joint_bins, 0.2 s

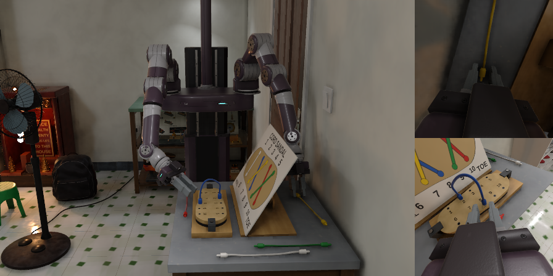R joints 5 62 66 23 101 49 -146, 585 -69 884, 51 70 -49, 81 -59 1, 24. L joints 24 44 83 28 52 7 -65, 478 349 817, 37 6 -93, 16 -99 0, 28. Torso joints 838. Base. Camera 1827 -19 1433, -96 1 -27, 1 100 -1

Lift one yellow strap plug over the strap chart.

128 129 127 128 128 128 129 65 128 130 126 128 128 128 128 76 128 128 128 128
